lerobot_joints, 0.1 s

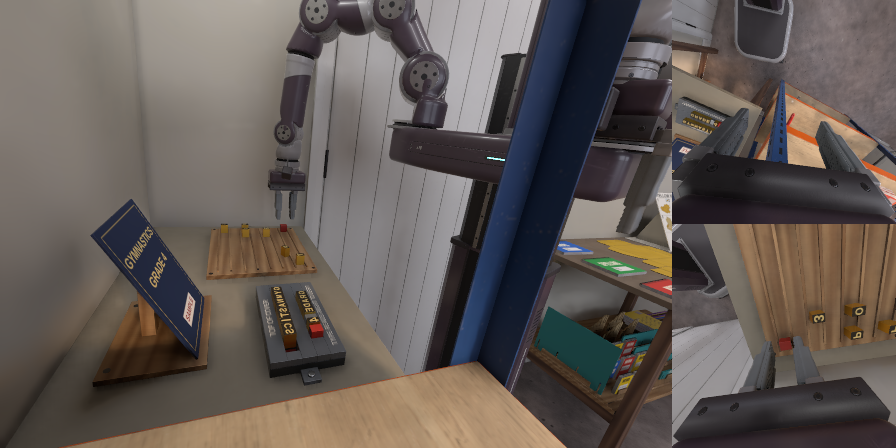R joints 49 34 48 91 1 7 58, 267 -426 916, -1 1 -100, 95 -31 -1, 28. L joints 5 9 8 148 0 15 -5, 269 207 1111, 0 0 -100, 0 100 0, 94. Torso joints 866. Base. Camera 672 307 1166, -60 -74 -30, -79 60 11
{"right_j1.pos": 48.9, "right_j2.pos": 34.5, "right_j3.pos": 48.5, "right_j4.pos": 90.7, "right_j5.pos": 1.3, "right_j6.pos": 6.9, "right_j7.pos": 57.6, "right_grip.pos": 30, "left_j1.pos": 5.2, "left_j2.pos": 8.9, "left_j3.pos": 8.4, "left_j4.pos": 147.8, "left_j5.pos": -0.2, "left_j6.pos": 14.7, "left_j7.pos": -5.1, "left_grip.pos": 100, "t1.pos": 866.0, "forward.pos": 0.0, "left.pos": 0.0, "turn_left.pos": 0.0}

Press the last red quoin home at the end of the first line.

{"right_j1.pos": 48.9, "right_j2.pos": 35.2, "right_j3.pos": 48.5, "right_j4.pos": 90.1, "right_j5.pos": 1.4, "right_j6.pos": 6.8, "right_j7.pos": 57.9, "right_grip.pos": 30, "left_j1.pos": 5.2, "left_j2.pos": 8.9, "left_j3.pos": 8.4, "left_j4.pos": 147.8, "left_j5.pos": -0.2, "left_j6.pos": 14.7, "left_j7.pos": -5.0, "left_grip.pos": 100, "t1.pos": 865.9, "forward.pos": 0.0, "left.pos": 0.0, "turn_left.pos": 0.0}
